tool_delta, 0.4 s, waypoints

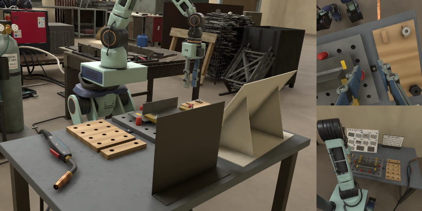R 172 349 1462, 0 100 -1, 74 1 67, 39. Base. Camera 488, 2 31 95, 100 -7 0

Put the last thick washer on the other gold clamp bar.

R533593507499500500500 B500500500
